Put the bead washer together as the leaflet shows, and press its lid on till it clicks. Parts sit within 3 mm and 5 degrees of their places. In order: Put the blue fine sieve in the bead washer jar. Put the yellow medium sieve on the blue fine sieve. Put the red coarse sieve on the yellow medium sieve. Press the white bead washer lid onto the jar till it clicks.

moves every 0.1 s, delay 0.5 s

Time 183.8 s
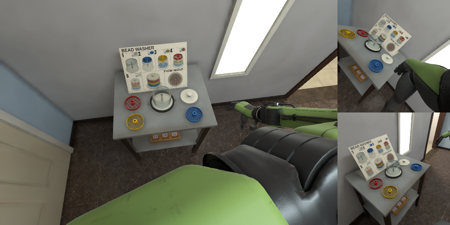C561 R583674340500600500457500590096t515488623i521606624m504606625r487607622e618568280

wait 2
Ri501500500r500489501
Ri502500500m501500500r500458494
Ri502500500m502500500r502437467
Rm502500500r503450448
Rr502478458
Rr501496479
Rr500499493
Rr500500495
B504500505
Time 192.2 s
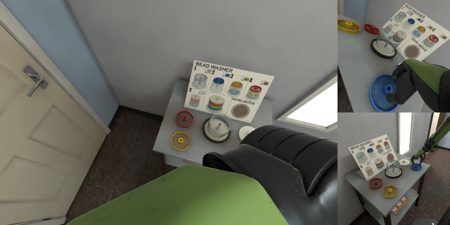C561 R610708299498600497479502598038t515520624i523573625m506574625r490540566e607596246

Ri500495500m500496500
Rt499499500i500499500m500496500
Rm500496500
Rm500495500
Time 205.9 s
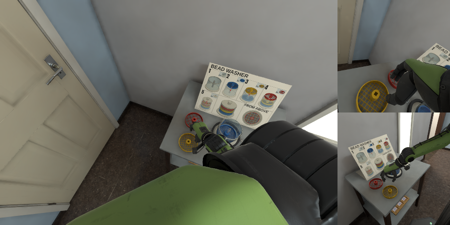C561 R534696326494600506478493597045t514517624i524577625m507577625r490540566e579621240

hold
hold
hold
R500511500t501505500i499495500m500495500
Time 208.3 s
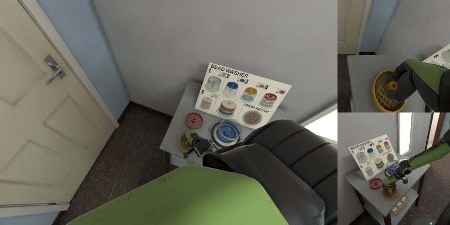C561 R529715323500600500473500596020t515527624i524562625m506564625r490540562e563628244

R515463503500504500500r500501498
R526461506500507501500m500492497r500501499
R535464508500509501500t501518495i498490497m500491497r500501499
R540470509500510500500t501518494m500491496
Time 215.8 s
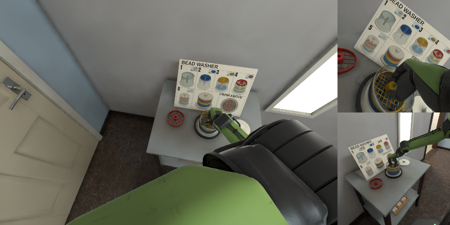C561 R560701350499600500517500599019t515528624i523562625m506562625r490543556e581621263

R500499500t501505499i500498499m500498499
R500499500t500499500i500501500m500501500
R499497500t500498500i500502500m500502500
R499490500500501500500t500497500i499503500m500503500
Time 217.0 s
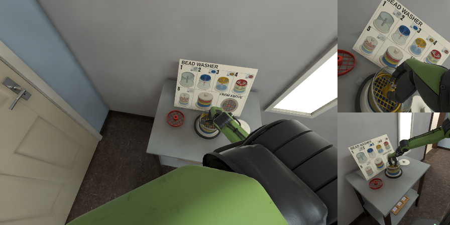C561 R560697350499600500519500598027t515524624i523566625m506566625r490543556e583620263

R499497499502486493500
R499497499502486492500r500500501
R498497499503485492500
R498496499503486493500
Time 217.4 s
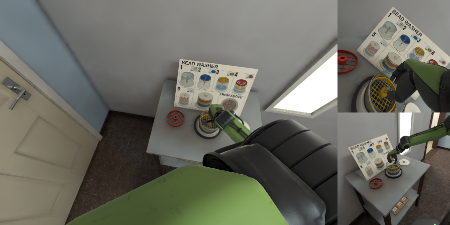C561 R560691350506600504504496600028t515525624i524568625m506568625r490540563e587617262

R499496499503487493500
R499497499503489494500
R499498499502491495500
R499499499501495497500
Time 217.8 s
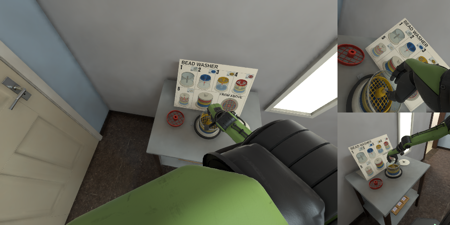C561 R560690350516598509482494598029t515525624i524568625m506568625r490540566e589616261

hold
R500500500
hold
hold
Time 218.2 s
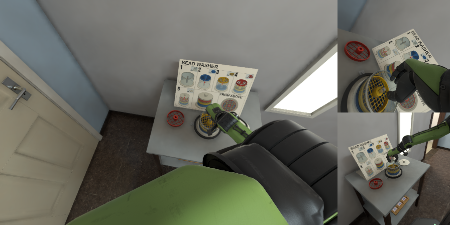C561 R559688350523596517463492593029t515525624i524568625m506568625r490540566e590615260

B500500507
B500500520
R499500500 B500500536
R498500501 B500500550
B500500561
B500500569
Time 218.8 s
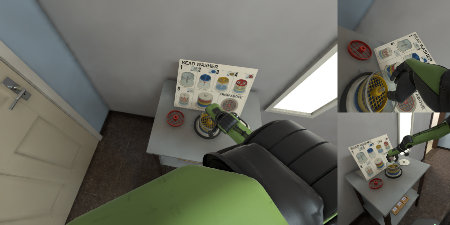C561 R559688350525595519459492591029t515525624i524568625m506568625r490540566e591615259

R499500500 B500500573
B500500575
B500500574
R499500500500499500500 B500500569
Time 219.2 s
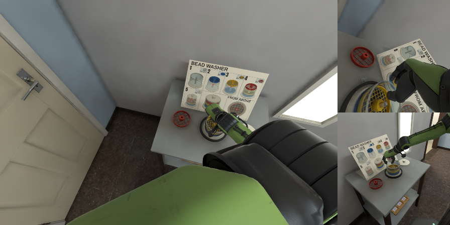C561 R559688350525595519459492591029t515525624i524568625m506568625r490540566e590615260

B500500561
R500499499500500500500 B500500551
R501499499 B500500538
B500500524
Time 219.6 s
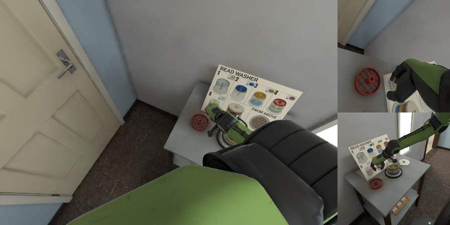C561 R559688350525595519459492591029t515525624i524568625m506568625r490540566e590615259

R502500499
R502500499
hold
hold
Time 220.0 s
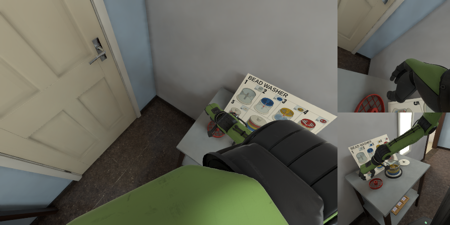C561 R559688350525595520459492591029t515525624i524568625m506568625r490540566e590615259

hold
R501501499t500499500i500502500m500502500
R508505496501498499500t500492500i500509500m500508500
R517510491501495499500
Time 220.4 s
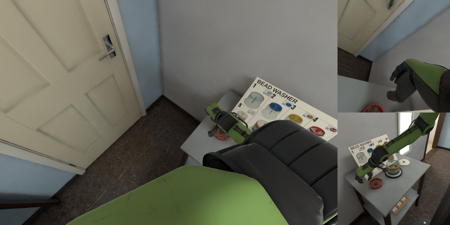C561 R559688350525595520459492591029t515525624i524568625m506568625r490540566e591615259

R524514487502492498500
R528515486503490498500
R529517485503489498500
R527517486503490498500
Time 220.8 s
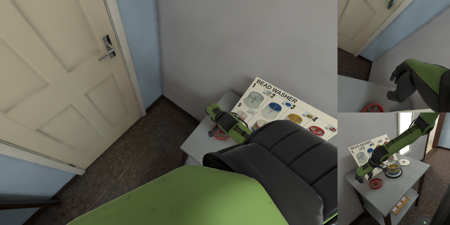C561 R560688350525595520459492591029t515525624i524569625m506569625r490540566e591615259

R522520488502494498500
R517521491
R509518495
R503512498500501500500
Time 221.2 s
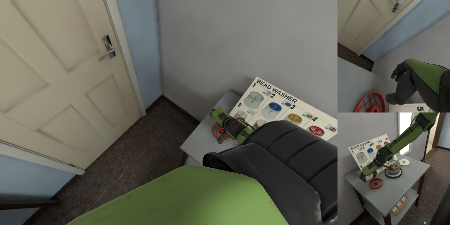C561 R569693346525594525449491586044t515517624i524577625m506576625r490540566e596610257

R500508500
R499505501
R500502500500500500500
R500500500
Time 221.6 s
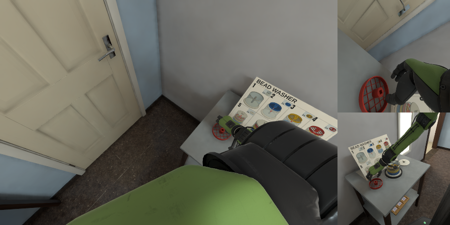C561 R578700341524592530441490580045t515517624i524577625m506576625r490540566e596610256

hold
hold
R500512502501501500500t500505500i500496500m500496500
R501523503501502499500
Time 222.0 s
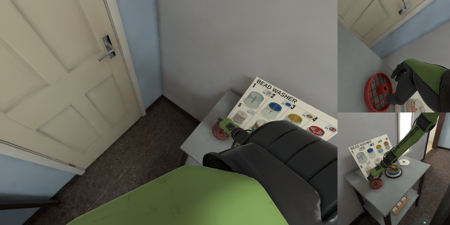C561 R579705340525592530442489581045t515517624i524577625m506576625r490540566e594612256

R499524502501502499500t500505500i500496500m500496500
R499519501t500504500i500496500m500496500
R499511500500501500500t500503500i500496500m500496500
Rt499503500i500496500m500496500
Rt499503500i500496500m500496500
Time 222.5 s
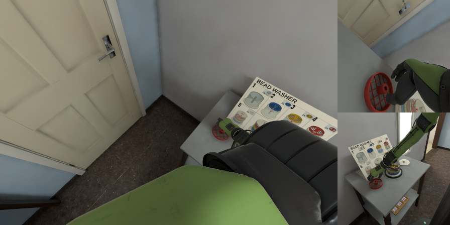C561 R579706340525592531442489581045t515517624i524577625m506576625r490540566e592614256

Rt500504500i500496500m500496500
Rt500504500i500496500m500496500
Rt500501500i500496500m500496500
Rt500499500i500496500m500501500
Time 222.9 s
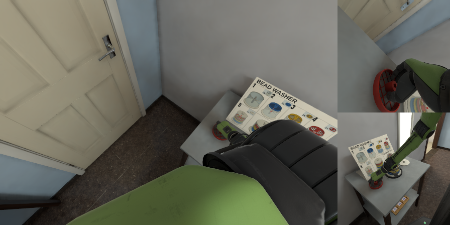C561 R579715341526591531444488582033t516523624i524571625m506571625r490540566e585619259

Ri500496500
Ri500498500
Rt501509498i499498499m500496499r500500499
Rt501514497i499497499m500493498r500500497
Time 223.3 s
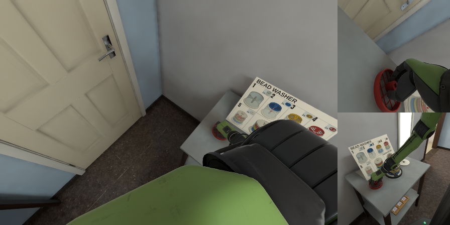C561 R579715341526591531444489582024t515526624i524566625m506566625r490540566e585619259

Rt501511498m500495499
R500500500t501511498i499495499m500495499r500500497
R500499500t501512497i499493498m500493498r500500497
R500494500500499500500t501513497
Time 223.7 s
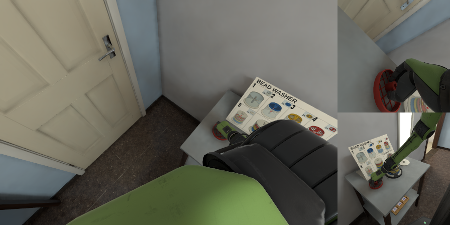C561 R579715341526591531444489582025t515525625i524563625m506566625r490540566e585619259

R499486500500498500500r500500497
R495475502500497500500r500501497
R487468504500497500500t501513496
R474468509500497500500r500501497
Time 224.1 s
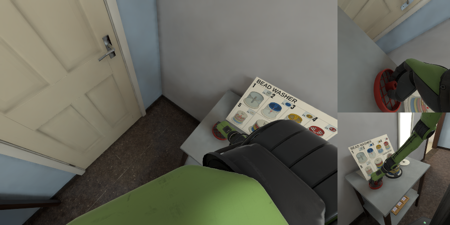C561 R579715341526591531444489582021t515528624i524564625m506565625r490540563e585619259

R462471513
R454475516
R451479517501501500500r500501499
R450482517
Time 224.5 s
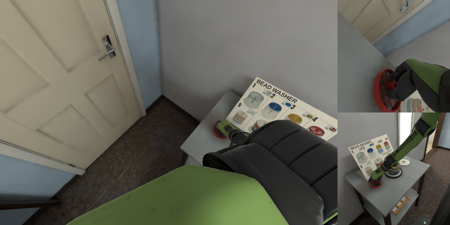C561 R579710341526591531442489581021t515528624i524563625m506564625r490540559e589616257

R451483516
R451483516500499500500
R453483515
R461484512500498500500
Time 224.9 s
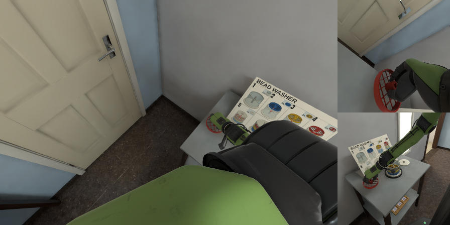C561 R564697346525591532440489579021t515528624i524563625m506564625r490541556e590615256

R471487509
R484493504
hold
hold
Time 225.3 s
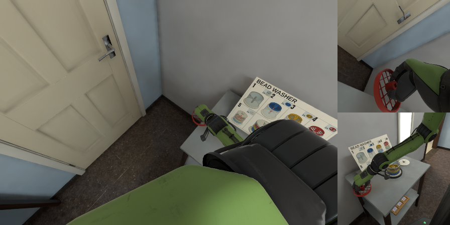C561 R544690353526591533440488579021t515528624i524563625m506564625r490542556e578623258

hold
R500500500 B500500498
B500500490
B500500478
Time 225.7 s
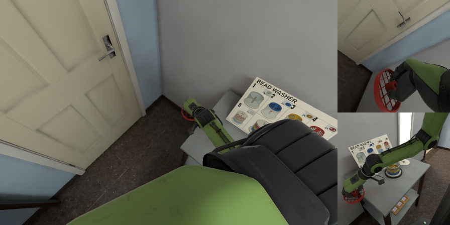C561 R531684357525591533439489578021t515528624i524563625m506564625r490542556e569627260

B500500465
R501500499 B500500454
R501500499 B500500444
R501500499 B500500436
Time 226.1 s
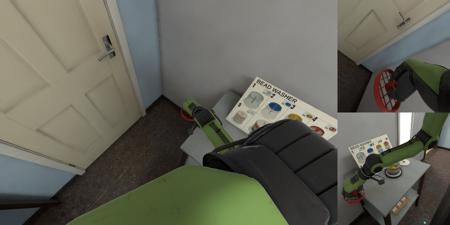C561 R531685357525591533439488578021t515528624i524563625m506564625r490542556e569627260

B500500429
B500500424
B500500421
R501500500 B500500419
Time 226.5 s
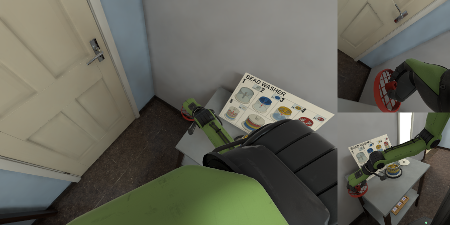C561 R531685357525591533439488578021t515528624i524563625m506564625r490542556e569627260

B500500420
B500500423
B500500428
R499499500 B500500434
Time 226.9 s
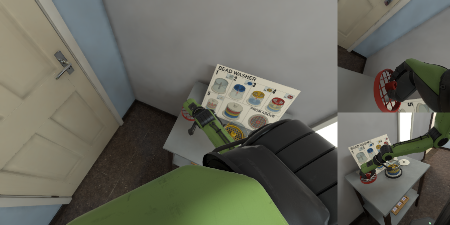C561 R531685357525591533439488578021t515528624i524563625m506564625r490542556e569627260

B500500441
B500500450
B500500461
R499500501t501512497m499493497r500501500 B500500473
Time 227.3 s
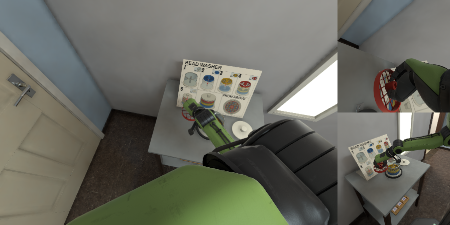C561 R532685357525591533439488578021t515528624i524563625m506564625r490542556e569627260

B500500485
R498500501
hold
hold
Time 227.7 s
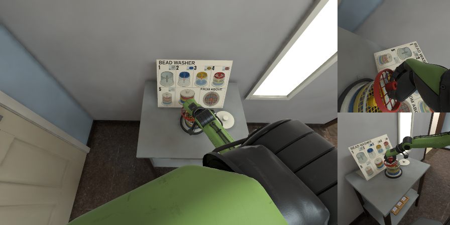C561 R531685357525591533439488578021t515528624i524563625m506564625r490542556e569627260

hold
hold
R496504501500500501500
R492508501
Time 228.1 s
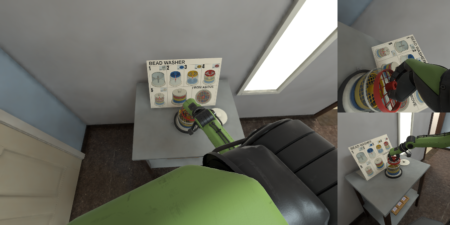C561 R531685357525591533439488578021t515528624i524563625m505564625r490543556e569627260

R493508501499500501500
R497505501
R500502500
hold
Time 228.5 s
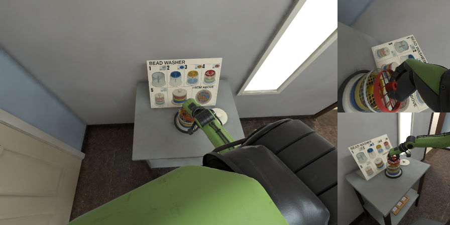C561 R531685357525591533439488578021t515528624i524563625m505564625r490543556e568627260

hold
hold
R500501500
R501501500
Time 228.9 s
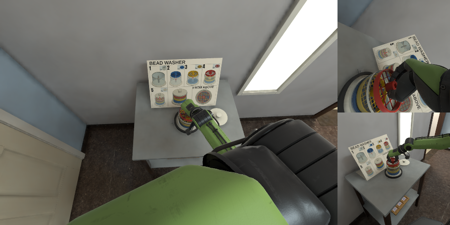C561 R529688358524592532439488579021t515528624i524563625m505564625r490543556e566628261

R501502499499500499500t500512497
R501504499
R500505500
R500505501
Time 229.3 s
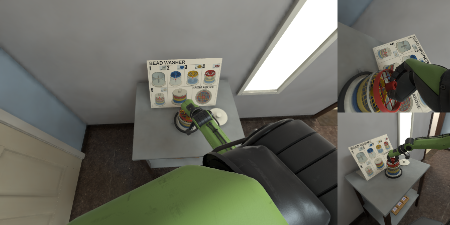C561 R529688358524592532439488579021t515528624i524563625m505564625r490543556e565628261

R500506500
R499506500
R499505500
R500505500
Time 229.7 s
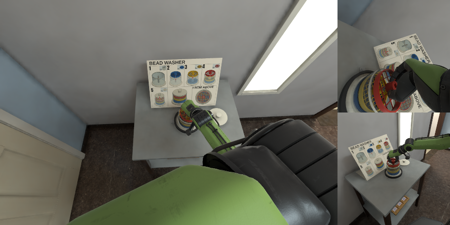C561 R529689357525592531439489579021t515528624i524563625m505564625r490543556e565628261

R500506500
R500506500
R500506500500500500500
R500506499
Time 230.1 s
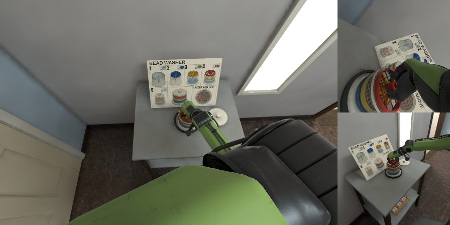C561 R529691358524592531439489579021t514528624i524563625m505564625r490543556e564629261

R500506499
R501506500
R501506500
R500506499
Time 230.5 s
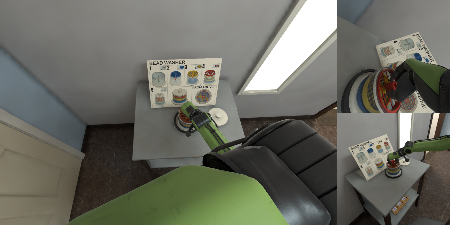C561 R529694358524592531439489578021t515528624i524563625m505564625r490543556e563629262

R500506499t500514496i499492497m501493497
R500504500500500500500t501516496m500492497
Rt501518495i498491497m500491496
hold
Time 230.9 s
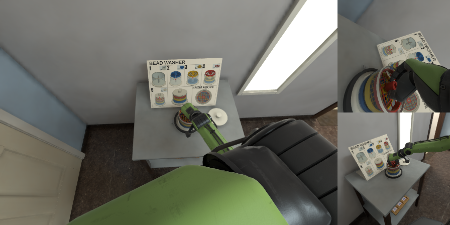C561 R529697358524592531439489578020t515528624i524563625m505564625r490543556e563629262

Rt501515496i498493498m500492497
Rt501509498i499495499m500495498
R501499500t500503499i500498499m500498499
R500499500t500499500i500501500m500501500
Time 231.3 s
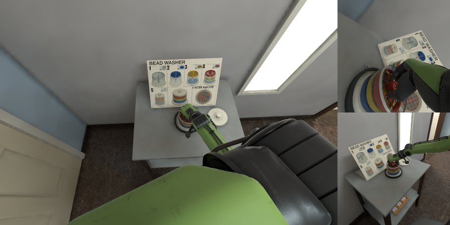C561 R529698358524592531439489578020t514528624i524562625m506564625r490543556e562630263

R500499500t500498500i500502500m500502500
R500497500t500497500i500503500m500503500
R500489500t500496500i500504500m500504500
R501480500500501500500t500497500
R506473501500502500500i500503500r500498504
R513470502500503500500t501500500i500502500m500501500r500497506
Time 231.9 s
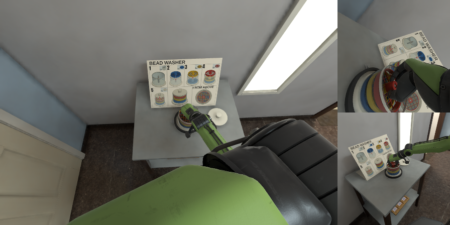C561 R529698358524592531439489578022t514527624i524564625m506565625r490543556e562630263

R521479504501504500500t501500500i500502500r500497507
R524492504501504500500r500499506
R516499503
hold
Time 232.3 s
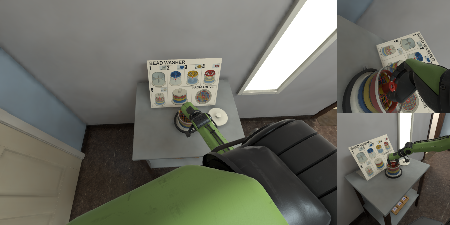C561 R529694358524592531439489579030t514523624i524568625m506569625r490543556e563629262

Rr500500501
R500499500
R502500500500501500500t500495500i500505500m500505500
R512503501501503503500t500492500i500508500m500509500
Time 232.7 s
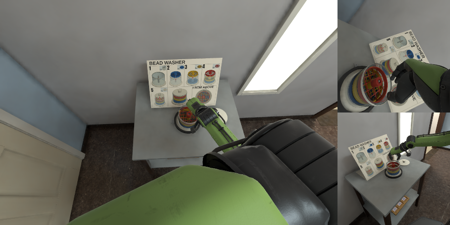C561 R537686359526592531443489582032t515523624i524570625m506570625r490540564e572626262

R522507503502505506500
R531509504503506509500
R535509504504506512500
R536509504505506514500
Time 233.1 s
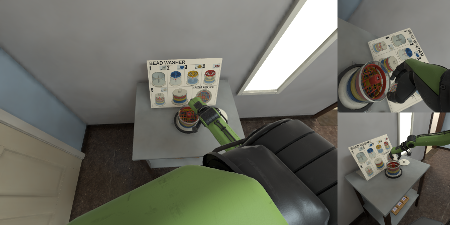C561 R539685359526592531444489582032t515523624i524570625m506570625r490540566e573625263

R535509505504506515500
R534509505503507515500
R533509506502507514500
R535511506501508513500
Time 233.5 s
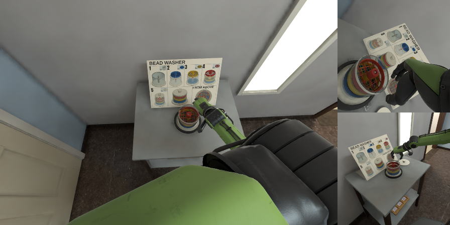C561 R546688360521593531450482585048t515516624i524578625m506579625r490540566e579622263

R535513505501508512500
R529516504501507509500
R521517503501506505500
R511515503
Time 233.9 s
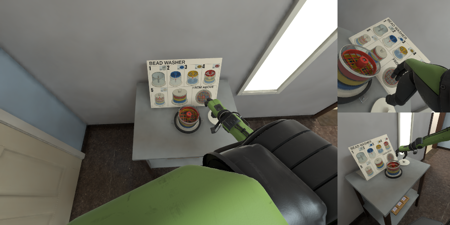C561 R560692362504594535464468588049t515515624i524578625m506579625r490540566e588617265

R504512502500502500500
R501508501500501499500
R500504501
R500502500
